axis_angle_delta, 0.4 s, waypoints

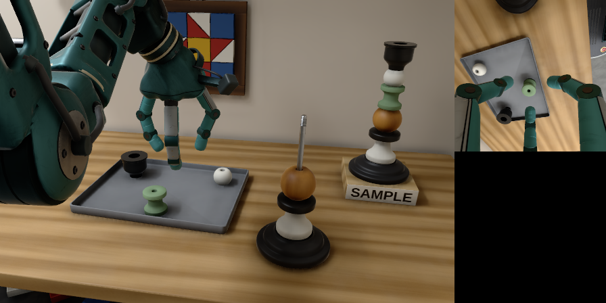R 509 52 997, 8 2 -100, -76 64 -5, 60, tips 0 -38 153, 33 19 153, -33 19 152. Base. Camera -19 -210 1249, 87 30 -40, 33 -95 1

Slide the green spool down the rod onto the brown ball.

position: 2.3 6.4 -7.1; rotation: -0.22 0.97 0.06 5.0; gripper: 6.0; thumb: 0.0 0.0 0.0; index: 0.0 0.0 0.0; middle: 0.1 0.0 0.0
